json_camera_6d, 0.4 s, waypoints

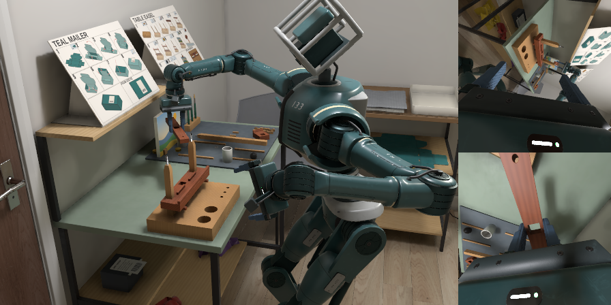R -196 -91 1821, 0 93 38, -95 12 -30, 33. L 43 100 1194, -49 19 85, -30 -95 4, 110. Base. Camera 835, -3 -92 -39
{"right": {"position": [-0.196, -0.091, 1.821], "rotation": [0.321, 0.359, -0.876, -0.947, 0.122, -0.297], "gripper": 0.033}, "left": {"position": [0.043, 0.100, 1.194], "rotation": [-0.818, 0.235, -0.524, -0.298, -0.954, 0.039], "gripper": 0.110}, "base": [0.000, 0.000, 0.000]}

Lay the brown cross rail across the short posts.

{"right": {"position": [-0.198, -0.090, 1.676], "rotation": [-0.008, 0.375, -0.927, -1.000, -0.004, 0.008], "gripper": 0.000}, "left": {"position": [0.044, 0.100, 1.194], "rotation": [-0.819, 0.234, -0.525, -0.297, -0.954, 0.038], "gripper": 0.110}, "base": [0.000, 0.000, 0.000]}
